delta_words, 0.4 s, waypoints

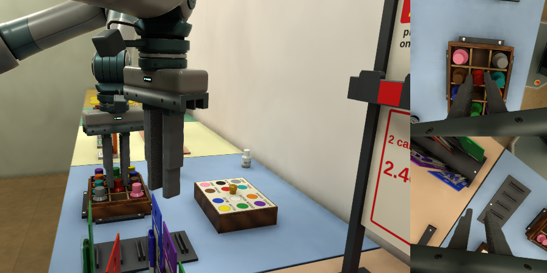R -55 185 430, 0 100 0, -69 0 72, 26. L -195 290 690, 0 100 0, -85 0 -53, 22. Base. Camera 353, 1 25 97, 100 -3 0

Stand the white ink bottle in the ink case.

R right 0 L up 13 away 1 tipaway 0 open 11
